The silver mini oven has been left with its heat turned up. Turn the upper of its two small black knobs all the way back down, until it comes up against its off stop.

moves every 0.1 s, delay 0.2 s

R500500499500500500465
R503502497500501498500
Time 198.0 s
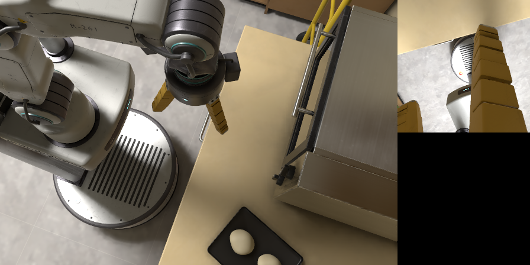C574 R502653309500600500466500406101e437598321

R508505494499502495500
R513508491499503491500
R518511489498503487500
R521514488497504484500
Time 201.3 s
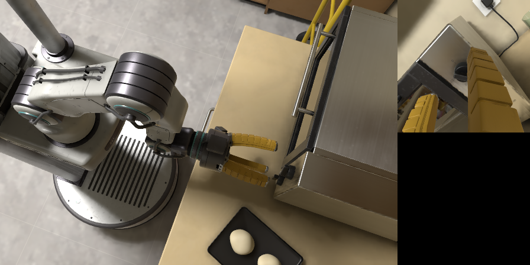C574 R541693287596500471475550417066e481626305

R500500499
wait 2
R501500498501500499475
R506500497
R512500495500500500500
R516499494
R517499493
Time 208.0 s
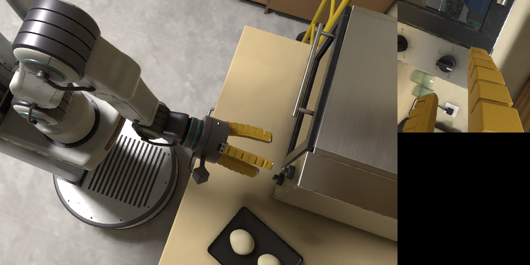C574 R535680289593525472536420549067e452603314

hold
R501500499
hold
hold
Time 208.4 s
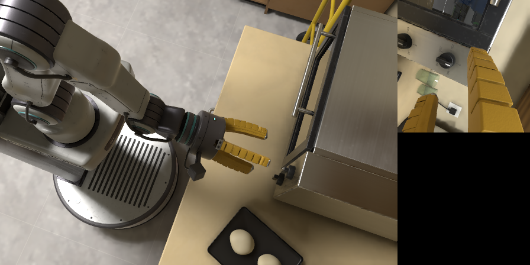C574 R534678290592529473539421548067e449602315

hold
hold
hold
hold
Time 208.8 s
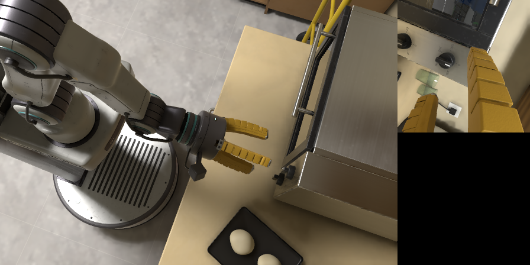C574 R534678290592529473539421548067e449602315

hold
hold
hold
hold
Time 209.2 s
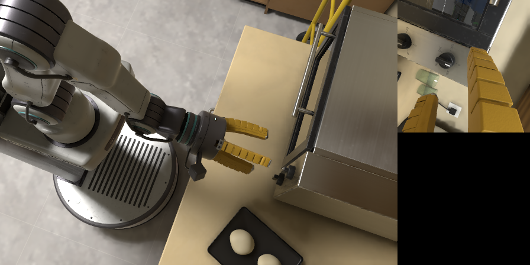C574 R534678290592529473539421548067e449602315

done
